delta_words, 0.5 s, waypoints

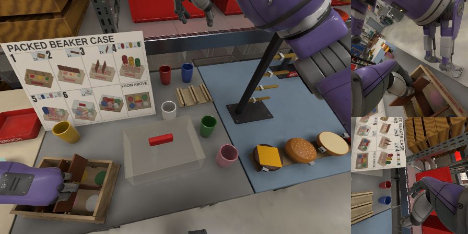R 59 176 460, 38 84 38, -78 7 62, 63, tips 15 8 124, 24 86 126, 6 85 125, -10 40 66. L -266 390 72, -8 97 24, -99 -10 7, 0, tips 14 -39 125, 22 -54 125, 6 -53 124, -10 -43 56. Base. Head -10 54. Camera 498, 0 81 59, 100 0 0

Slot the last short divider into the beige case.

R right 0 open 1t500501500i500500500m500500500r500500500 L down 4 away 3 tipnear 2t502480492i499509496m499507496r500500500
